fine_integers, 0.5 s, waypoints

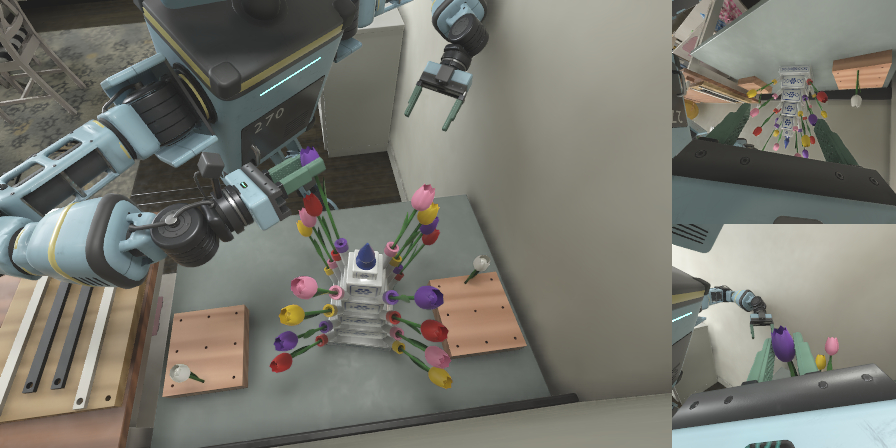R 389 -162 477, 17 99 3, 93 -17 33, 27. L 372 228 307, 14 -81 -57, 99 17 1, 90. Base. Camera 666 -377 853, -39 36 -85, 72 69 -3
38917,-16228,47699,-11590,-13723,-15874,2672,37234,22805,30658,14849,17458,-7590,8969,0,0,0

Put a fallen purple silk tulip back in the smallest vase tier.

38914,-15718,47332,-11546,-13580,-15903,2585,37241,22805,30652,14848,17459,-7592,8969,0,-1,-1
